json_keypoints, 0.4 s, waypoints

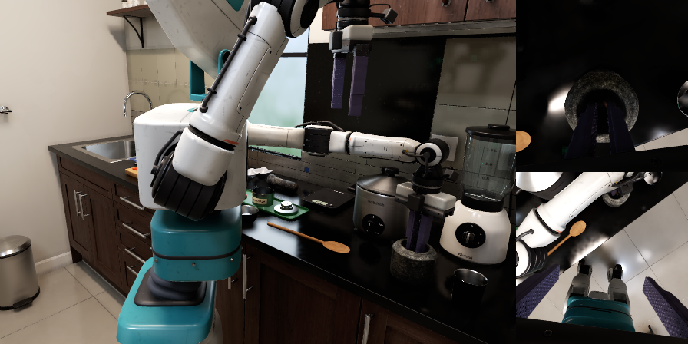R 372 29 432, 0 0 -100, 0 -100 0, 128. L 582 9 73, -1 0 -100, 49 -87 0, 15. Base. Camera 125 -754 511, 6 96 -29, 100 -6 2
{"right": {"points": [371.7, 29.4, 552.2, 371.8, 103.5, 432.3, 371.8, -44.5, 432.2]}, "left": {"points": [582.9, 8.3, 192.7, 590.8, -6.3, 72.6, 573.7, 23.7, 72.8]}, "base": [0.0, 0.0, 0.000]}

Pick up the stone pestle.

{"right": {"points": [371.5, 29.3, 552.4, 371.5, 103.4, 432.4, 371.5, -44.6, 432.3]}, "left": {"points": [555.1, 39.8, 239.5, 566.3, 25.0, 119.7, 546.6, 53.3, 119.3]}}
